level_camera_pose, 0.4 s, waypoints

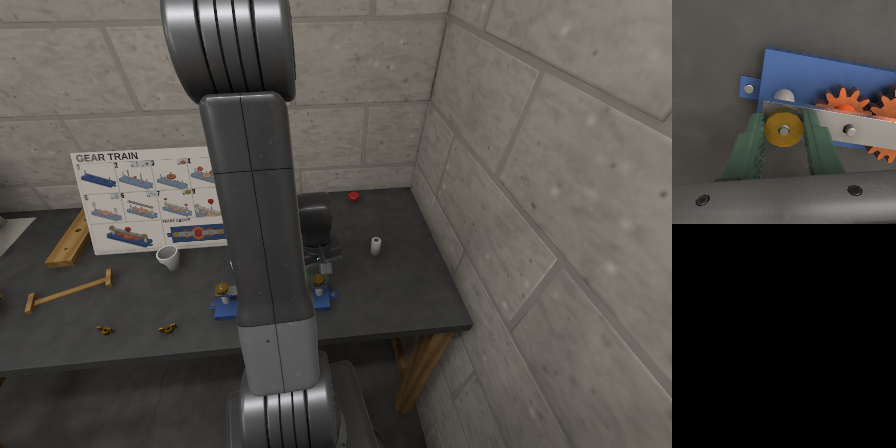R -44 626 463, 0 100 0, -93 0 -36, 28. Base. Camera 705, 0 69 73, 100 0 0
R489656366500600500407500464028 B500500500

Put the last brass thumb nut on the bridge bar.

R489657366500600500407500464043 B500501500
